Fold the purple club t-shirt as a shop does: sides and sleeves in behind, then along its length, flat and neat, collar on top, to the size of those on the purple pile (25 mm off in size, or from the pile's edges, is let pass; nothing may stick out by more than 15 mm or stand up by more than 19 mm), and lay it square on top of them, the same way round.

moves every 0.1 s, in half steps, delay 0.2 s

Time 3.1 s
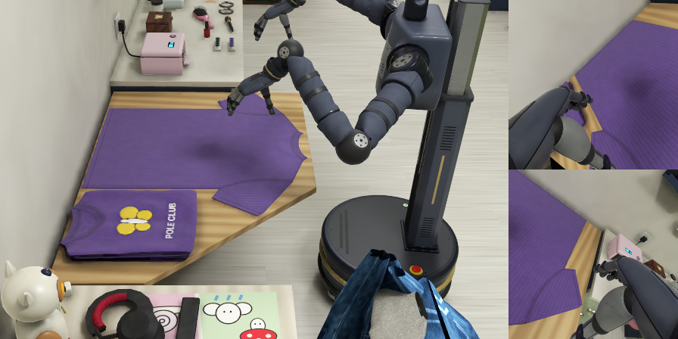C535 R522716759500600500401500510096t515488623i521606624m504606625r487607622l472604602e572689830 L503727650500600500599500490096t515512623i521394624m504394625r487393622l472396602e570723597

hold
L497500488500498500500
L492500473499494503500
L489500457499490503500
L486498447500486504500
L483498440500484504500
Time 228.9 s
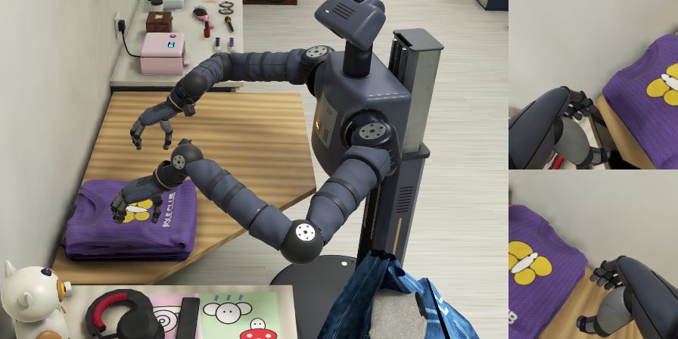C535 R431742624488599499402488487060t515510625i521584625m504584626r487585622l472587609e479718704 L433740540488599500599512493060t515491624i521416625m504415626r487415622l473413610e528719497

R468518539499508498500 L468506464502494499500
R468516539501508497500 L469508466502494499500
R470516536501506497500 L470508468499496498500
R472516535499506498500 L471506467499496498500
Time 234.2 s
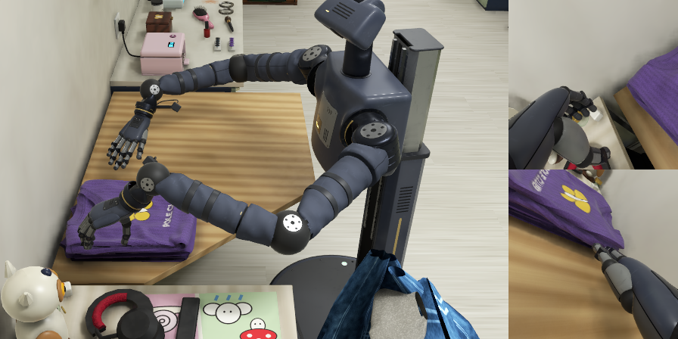C535 R413777656495599487463486408029t556604575i527644597m505651605r482645597l460623585e492729719 L419743524491600500600509502060t515491624i521416625m504415626r487415622l473413610e522717501

R492512497501486502500e484500479
R495508498500490500500
hold
hold
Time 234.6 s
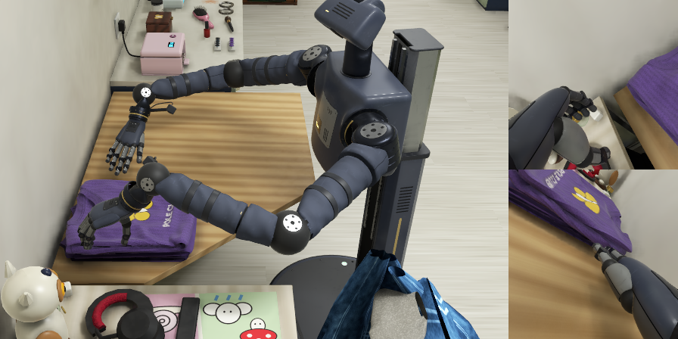C535 R411781655496599487474486405029t556604575i527644597m505651605r482645597l460623585e489729715 L419743524491600500600509502060t515491624i521416625m504415626r487415622l473413610e522717501

hold
hold
R497504499498498501500
R494510496495496503500
R492514493492494502500
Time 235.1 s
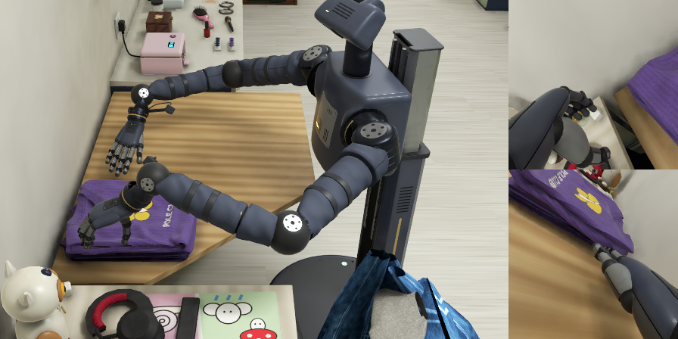C535 R411781655496599486475486404029t556604575i527644597m505651605r482645597l460623585e488730714 L419743524491600500600509502060t515491624i521416625m504415626r487415622l473413610e522717501

R489514492492492502500
R487514491490490502500
R487518491490490502500
R488518493490492502500
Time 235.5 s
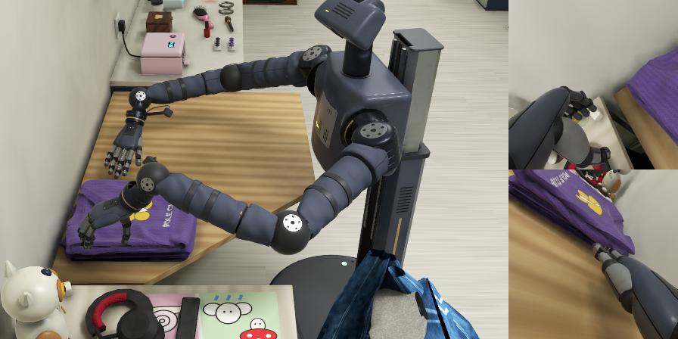C535 R409784653496598481480480404029t556604575i527644597m505651605r482645597l460623585e486732709 L419743524491600500600509502060t515491624i521416625m504415626r487415622l473413610e522717501

R488516493492492502500
R490512493492492502500
R492508493494494501500
R497504493
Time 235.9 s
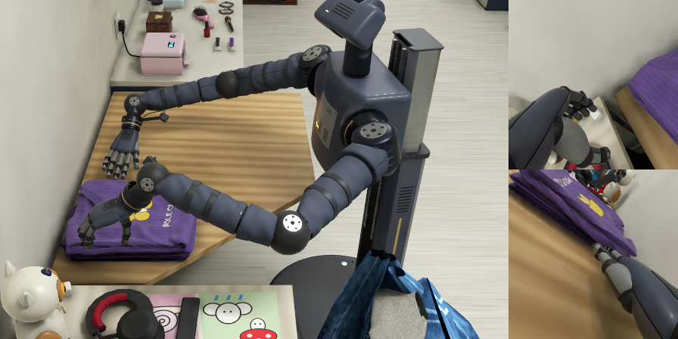C535 R406787651496596473487473405029t556604575i527644597m505651605r482645597l460623585e483734701 L419743524491600500600509502060t515491624i521416625m504415626r487415622l473413610e522717501

R501502493
R501500493
R500500491
R499498489
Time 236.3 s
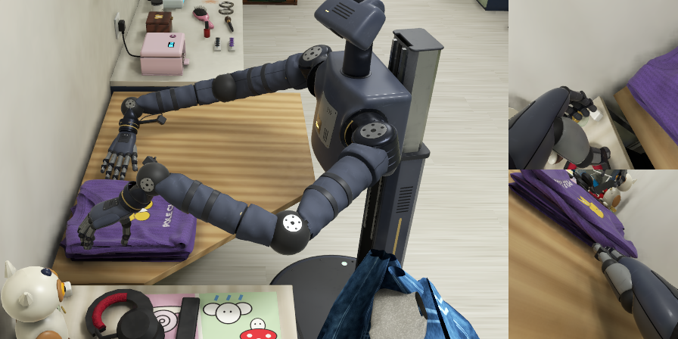C535 R406788650497596471488471405029t556604575i527644597m505651605r482645597l460623585e482734699 L419743524491600500600509502060t515491624i521416625m504415626r487415622l473413610e522717501

R501498488
R501498488
R501498488
R500496487
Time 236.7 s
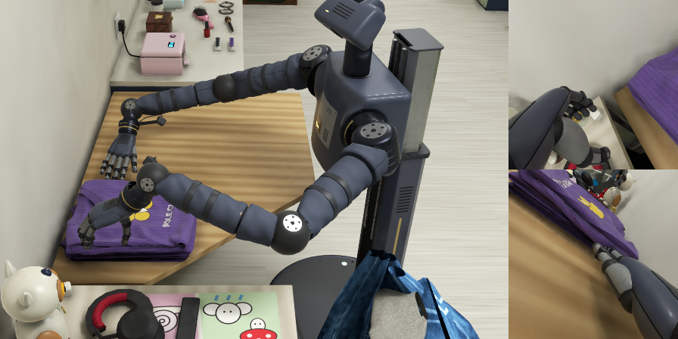C535 R406788647497596471488471405029t556604575i527644597m505651605r482645597l460623585e482734698 L419743524491600500600509502060t515491624i521416625m504415626r487415622l473413610e522717501

R500496487
R500496487
R500494487
R500494487
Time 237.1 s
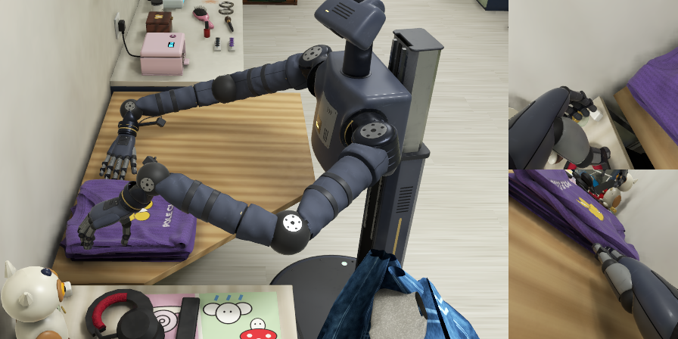C535 R406787645497596471488471405029t556604575i527644597m505651605r482645597l460623585e482735698 L419743524491600500600509502060t515491624i521416625m504415626r487415622l473413610e522717501

R500494487m500503496
R500494487
R500494487
R501494488m500504495
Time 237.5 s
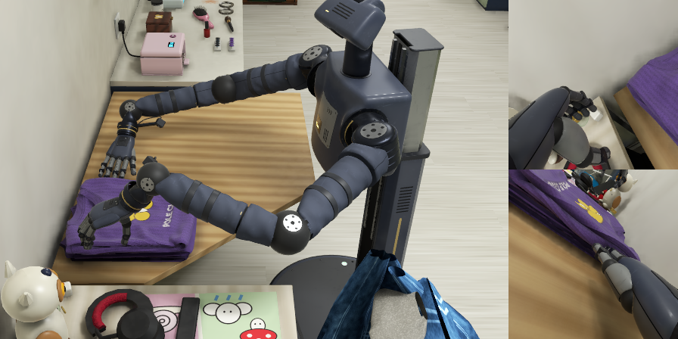C535 R406786642497596471488471405029t556604575i527644597m505651605r482645597l460623585e482734697 L419743524491600500600509502060t515491624i521416625m504415626r487415622l473413610e522717501

R502494486m500504494
R500496487m500505493
R501498488m500505492
R501498488m500505492
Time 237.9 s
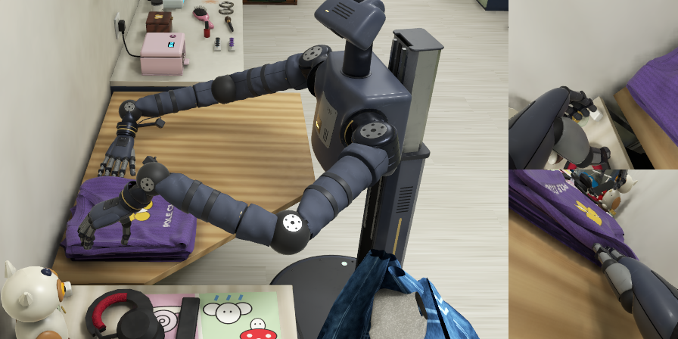C535 R406785639496596471488471405029t556604575i527644597m504651605r482645597l460623585e482734697 L419743524491600500600509502060t515491624i521416625m504415626r487415622l473413610e522717501

R501498488m501504493
R500498491m501504491
R499498494m501505490
Rm500504492
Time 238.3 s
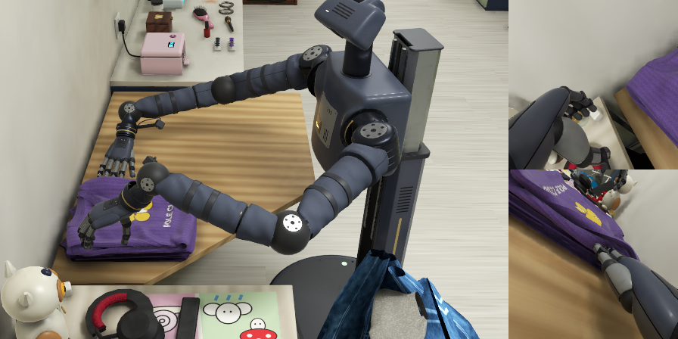C535 R406784637496596471488471405030t556604575i527644597m504654601r482645597l460623585e481735696 L419743524491600500600509502060t515491624i521416625m504415626r487415622l473413610e522717501

Rm500502495
R500500500m500500498
Rm500499501
Rm500498505
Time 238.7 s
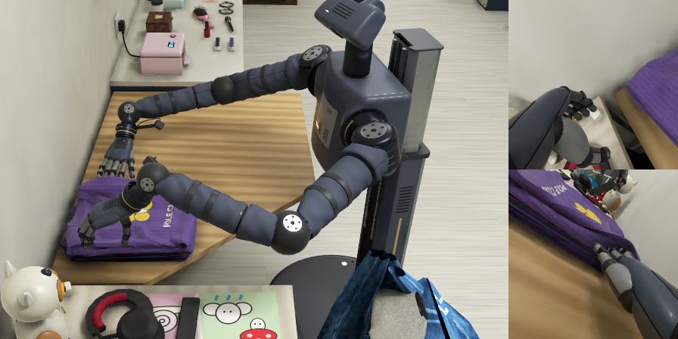C535 R406784636497596471488471405032t556604575i527644597m505658593r482645597l460623585e481734695 L419743524491600500600509502060t515491624i521416625m504415626r487415622l473413610e522717501

Rm500497507
Rm500497506
Rm500498504
Rm500498503
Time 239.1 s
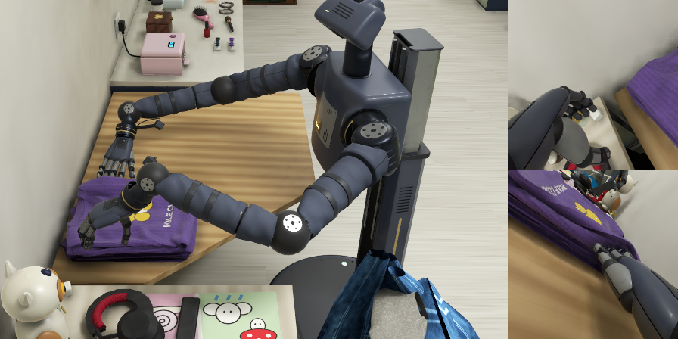C535 R406784636496596471488471405031t556604575i527644597m505656598r482645597l460623585e481734695 L419743524491600500600509502060t515491624i521416625m504415626r487415622l473413610e522717501

hold
R501498502
R501498506
R501496513
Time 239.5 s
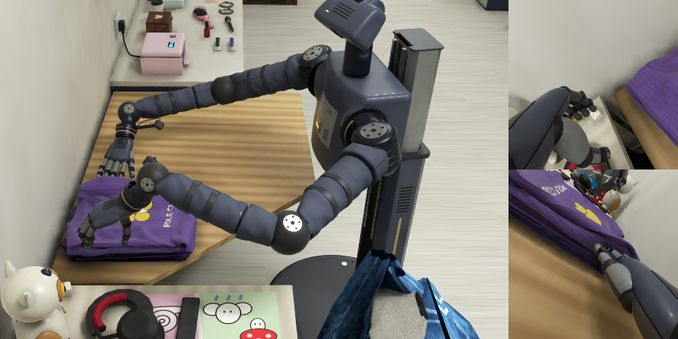C535 R406784636496596471488471405030t556604575i527644597m505654601r482645597l460623585e481734696 L419743524491600500600509502060t515491624i521416625m504415626r487415622l473413610e522717501

R500496515
R500496518
R498496519e501490511
R499494521
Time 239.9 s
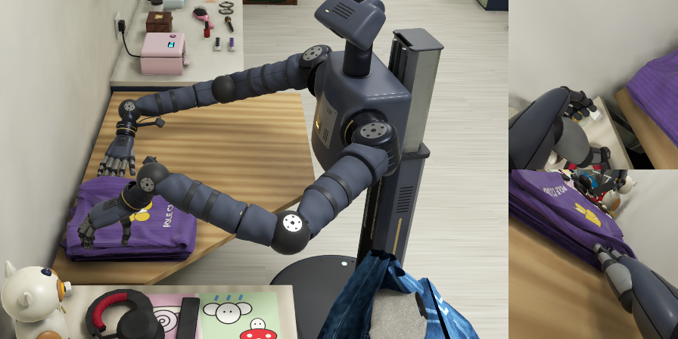C535 R406783639496596471488471405030t556604575i527644597m505653602r482645597l460623585e482734697 L419743524491600500600509502060t515491624i521416625m504415626r487415622l473413610e522717501

R501494522502502499500
R504496522502504499500
R507496523504504500500
R509496524504504500500
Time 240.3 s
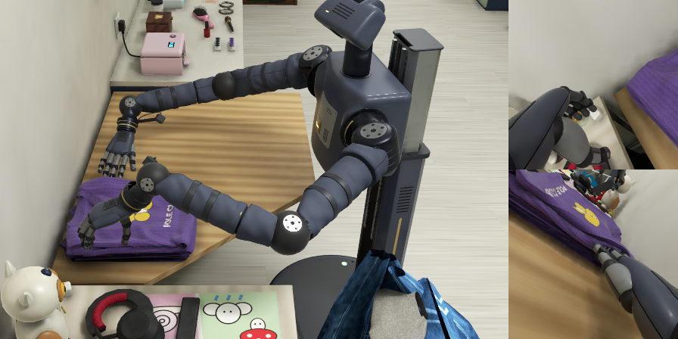C535 R406782644496596472487472405030t556604575i527644597m505653602r482645597l460623585e482733701 L419743524491600500600509502060t515491624i521416625m504415626r487415622l473413610e522717501

R512496521504504498500
R512498521504504498500
R514498520
R513498518503502501500
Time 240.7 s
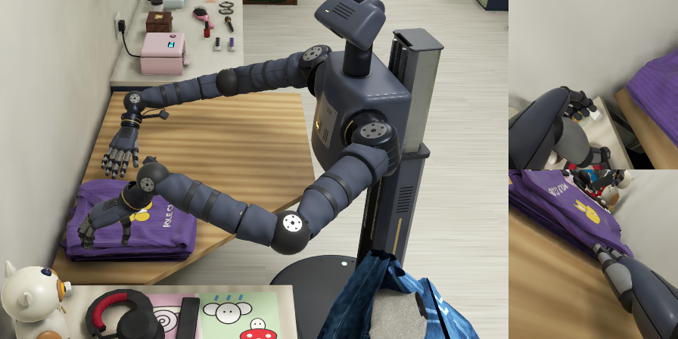C535 R408782649496597475484475405030t556604575i527644597m505653602r482645597l460623585e485732707 L419743524491600500600509502060t515491624i521416625m504415626r487415622l473413610e522717501

R512498516503502501500
R512500512502502499500
R510500511502502499500
R508498507502502499500
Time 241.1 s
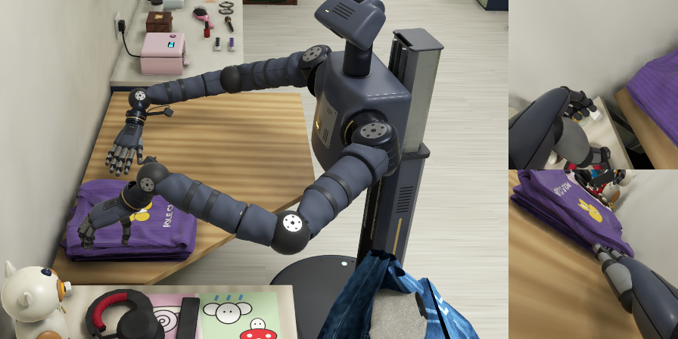C535 R411781652495597477482477404030t556604575i527644597m505653602r482645597l460623585e488732712 L419743524491600500600509502060t515491624i521416625m504415626r487415622l473413610e522717501

hold
R500500500
hold
hold
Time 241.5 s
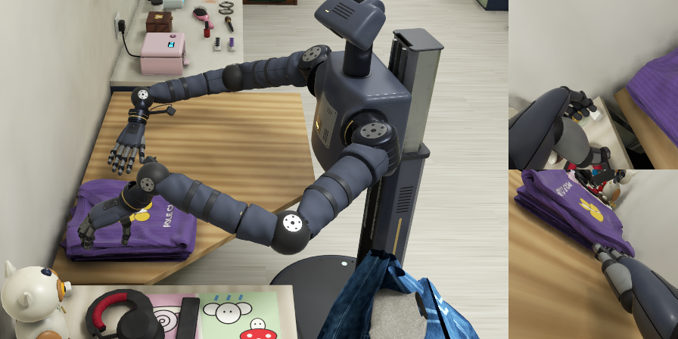C535 R412781653496597478481478404030t556604575i527644597m505653602r482645597l460623585e489732713 L419743524491600500600509502060t515491624i521416625m504415626r487415622l473413610e522717501

L501500511
L500500524
L499500536
L498498543
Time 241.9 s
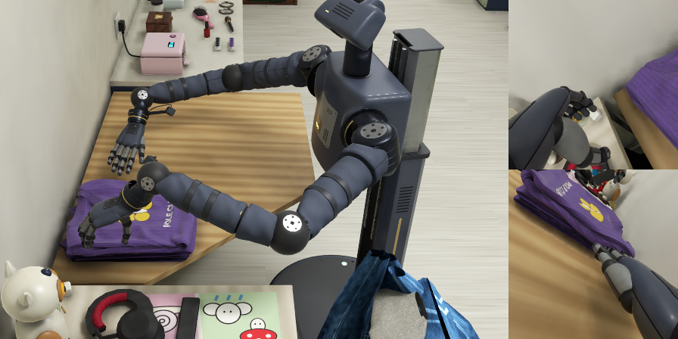C535 R412781653496597478481478404030t556604575i527644597m505653602r482645597l460623585e489732713 L419743527491600500600509502060t515491624i521416625m504415626r487415622l473413610e522717502

L499498551501500502500
L501498559
L499500564
L498500572
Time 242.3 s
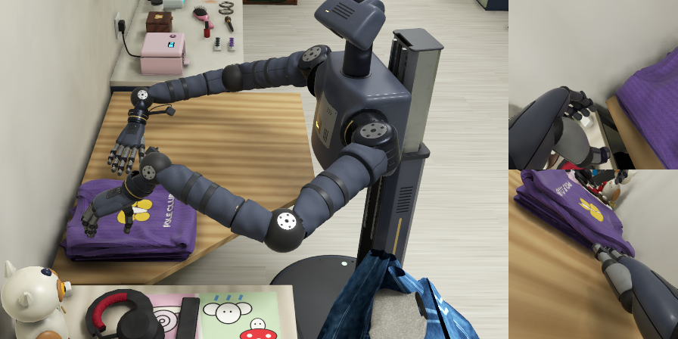C535 R412781653496597478481478404030t556604575i527644597m505653602r482645597l460623585e489732713 L419743537490600500599510502060t515491624i521416625m504415626r487415622l473413610e519718505

L498498576499500503500e477498526
L499498578e474498530
L500496580e475498532
L499498582501500502500
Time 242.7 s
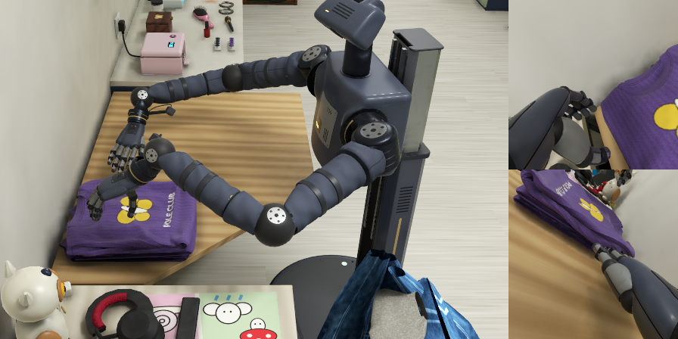C535 R412781653496597478481478404030t556604575i527644597m505653602r482645597l460623585e489732713 L418743553489599500599511502060t515491624i521416625m504415626r487415622l473413610e514718511

L499498582
L500500580
L500498575501500502500
L498498572
